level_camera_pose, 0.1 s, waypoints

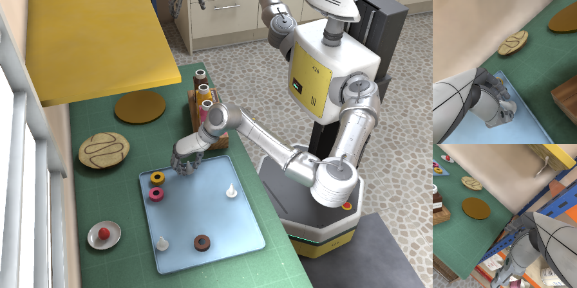R -106 751 1461, 0 100 0, -90 0 -44, 104, tips 9 -10 133, 25 112 135, 7 113 135, -11 113 131. L -92 961 851, 0 100 -1, 99 0 16, 23, tips 15 -30 134, 25 -72 135, 7 -67 135, -11 -67 132. Base. Camera 1815, 0 71 70, 100 0 0
R474688615500600500410500456104t500500500i500500500m500500500r500500500 L477740463500600499599500516023t500500500i500500500m500500500r500500500 B500500500

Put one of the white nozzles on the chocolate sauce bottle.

L477740463500600500599500515014t501497500i500504500m500507500r500507500
